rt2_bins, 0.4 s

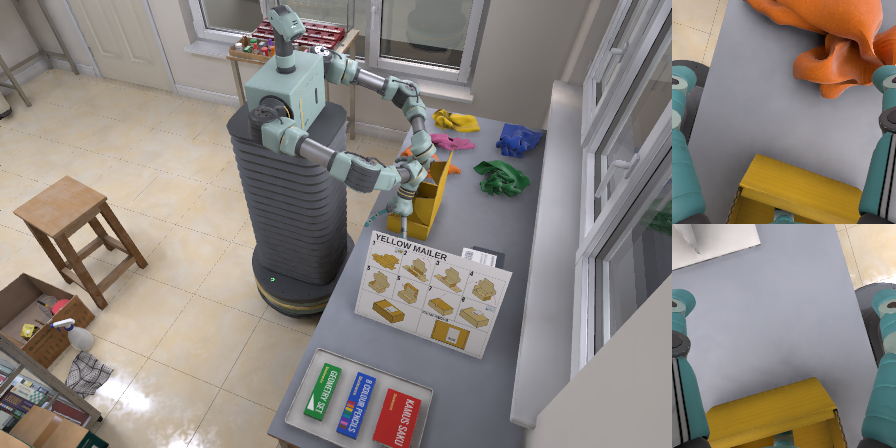R 481 -176 816, -16 -46 -88, -69 69 -23, 142, tips 0 -90 142, 78 45 143, -78 45 142. L 482 184 814, -14 46 -88, 69 68 24, 142, tips 0 90 142, 77 -45 142, -78 -45 142. Base. Camera 718 -1208 2036, -27 61 -75, 93 37 -3

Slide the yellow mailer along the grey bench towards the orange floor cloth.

0 128 128 128 128 128 128 0 128 128 128 128 128 128 128 128 128 128 128 128 128 128 128 0 128 128 128 128 128 128 128 128 128 130 130 128
